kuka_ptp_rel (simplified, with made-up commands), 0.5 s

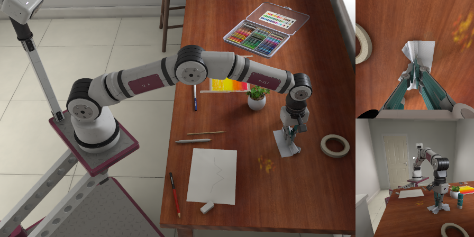R joints 41 63 -1 49 1 68 -103, 835 -474 28, 0 -1 -100, -87 49 0, 3. Torso joints 338. Camera -1 -1014 1162, 38 57 -73, 78 -62 -7

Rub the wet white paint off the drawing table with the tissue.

PTP_REL {A1 -0.34, A2 0.06, A3 0.01, A4 0.37, A5 -0.01, A6 -0.43, A7 0.36}
GRIP(5.2)
